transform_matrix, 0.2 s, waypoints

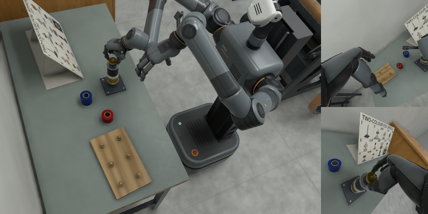R 595 -252 988, 1 2 -100, 53 -85 -1, 18, tips 16 22 123, 26 69 125, 6 45 63, -14 43 56. L 534 13 1235, 0 0 -100, -100 0 0, 96, tips 17 13 122, 29 -106 123, 6 -107 125, -18 -107 121. Base. Camera 880 560 2058, -31 -40 -86, -90 41 14
right matrix: 0.851 0.526 0.014 0.595 0.525 -0.851 0.022 -0.252 0.024 -0.011 -1.000 0.988; gripper: 0.018; thumb: 0.016 0.022 0.123; index: 0.026 0.069 0.125; middle: 0.006 0.045 0.063; ring: -0.014 0.043 0.056
left matrix: 0.001 -1.000 0.000 0.534 -1.000 -0.001 0.000 0.013 0.000 0.000 -1.000 1.235; gripper: 0.096; thumb: 0.017 0.013 0.122; index: 0.029 -0.106 0.123; middle: 0.006 -0.107 0.125; ring: -0.018 -0.107 0.121
base: 0.000 0.000 0.000

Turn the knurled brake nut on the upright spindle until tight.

right matrix: 0.968 0.250 0.008 0.594 0.250 -0.968 0.009 -0.252 0.010 -0.007 -1.000 0.988; thumb: 0.015 0.022 0.123; index: 0.026 0.071 0.125; ring: -0.014 0.042 0.057
left matrix: 0.000 -1.000 0.000 0.534 -1.000 0.000 0.000 0.013 0.000 0.000 -1.000 1.235
